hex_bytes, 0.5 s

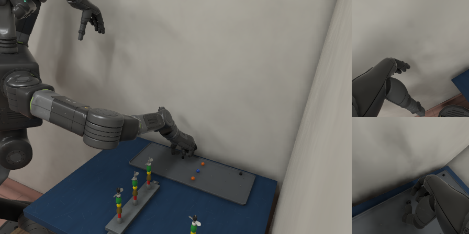R 69 674 978, -3 99 17, 99 0 16, 13, tips 17 27 107, 18 67 108, 6 43 74, -9 40 66, -21 39 59. L -300 225 1085, -5 99 9, -44 6 -90, 96, tips 15 12 123, 21 -106 124, 4 -106 125, -13 -107 122, -28 -104 102. Base. Camera 693, 3 45 89, 100 -6 0

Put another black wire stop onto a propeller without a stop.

7E080982E800800800E4A8008317F38007D37ED8008008008008067F2800800800800800800800800800000800800800800800800800800800800800800800800800800800800
